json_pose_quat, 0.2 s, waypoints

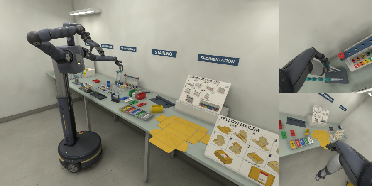R 425 -331 599, 0 0 -100, 100 0 0, 96, tips 15 -12 123, 21 106 124, 4 106 125, -13 107 122, -28 104 102. L 410 728 233, 0 0 -100, -57 -82 0, 5, tips 15 -37 125, 23 -56 126, 6 -58 126, -10 -42 59, -22 -41 53. Base. Camera 886 -1572 777, -8 93 -36, 100 9 2
{"right": {"position": [0.425, -0.331, 0.599], "rotation": [0.000, -0.707, -0.707, 0.000], "gripper": 0.096, "thumb": [0.015, -0.012, 0.123], "index": [0.021, 0.106, 0.124], "middle": [0.004, 0.106, 0.125], "ring": [-0.013, 0.107, 0.122], "little": [-0.028, 0.104, 0.102]}, "left": {"position": [0.410, 0.728, 0.233], "rotation": [0.002, -0.954, 0.299, 0.000], "gripper": 0.005, "thumb": [0.015, -0.037, 0.125], "index": [0.023, -0.056, 0.126], "middle": [0.006, -0.058, 0.126], "ring": [-0.010, -0.042, 0.059], "little": [-0.022, -0.041, 0.053]}, "base": [0.000, 0.000, 0.000]}

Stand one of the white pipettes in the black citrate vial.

{"left": {"position": [0.409, 0.728, 0.259], "gripper": 0.000, "thumb": [0.015, -0.040, 0.125], "index": [0.024, -0.055, 0.126], "middle": [0.006, -0.056, 0.126], "ring": [-0.011, -0.042, 0.058], "little": [-0.021, -0.041, 0.053]}}
